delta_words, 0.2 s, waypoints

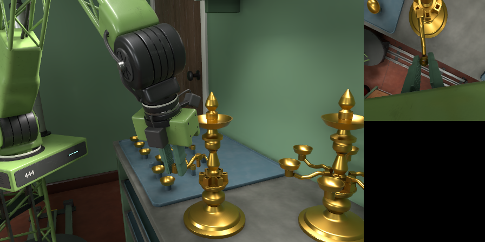R -21 244 519, 13 96 24, 88 0 -47, 17. Base. Camera 1170, -1 25 97, 100 5 0

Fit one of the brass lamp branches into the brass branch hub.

R right 18 down 23 away 6 tipaway 0 close 10 B500500500
